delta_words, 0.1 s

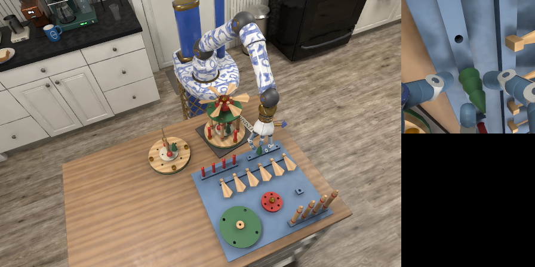R 189 968 657, -9 96 -26, -34 -28 -90, 36, tips 0 -26 147, 22 13 147, -23 13 147. Base. Camera 1033, -7 79 61, 100 8 0

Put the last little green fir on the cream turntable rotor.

R right 0 close 8i495497501m505497501 B500500500
